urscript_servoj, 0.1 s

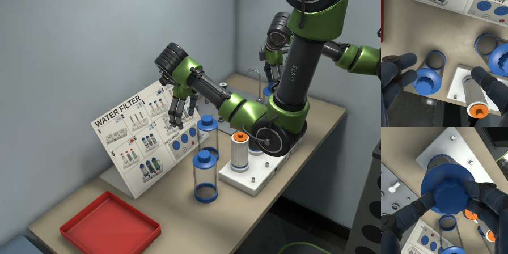R joints -20 -17 127 -30 -91 -131, 361 -169 1059, -10 1 -99, -81 58 9, 30, tips 0 -18 145, 12 29 147, -12 29 147. L joints 0 2 110 35 -100 109, 486 170 1065, 4 9 -100, 17 -98 -8, 66, tips 0 42 146, 12 -41 147, -12 -41 147. Torso joints 833. Base. Camera -190 897 1774, 53 -59 -60, -77 -63 -6
servoj([-0.3541, -0.2966, 2.2203, -0.5177, -1.5825, -2.2860]) # right
rq_move(194) # right
set_thumb([0.000, -0.018, 0.145]) # right
set_index([0.012, 0.029, 0.147]) # right
set_middle([-0.012, 0.029, 0.147]) # right
servoj([-0.0028, 0.0388, 1.9127, 0.6090, -1.7466, 1.8938]) # left
rq_move(122) # left
set_thumb([0.000, 0.042, 0.146]) # left
set_index([0.012, -0.041, 0.147]) # left
set_middle([-0.012, -0.041, 0.147]) # left
set_torso([0.833])
set_base([0.000, 0.000, 0.0000])

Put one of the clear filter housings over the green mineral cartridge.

servoj([-0.3551, -0.3165, 2.1430, -0.5195, -1.4948, -2.2353]) # right
rq_move(225) # right
set_thumb([0.000, 0.011, 0.130]) # right
set_index([0.012, 0.002, 0.138]) # right
set_middle([-0.012, 0.002, 0.138]) # right
set_index([0.012, -0.042, 0.147]) # left
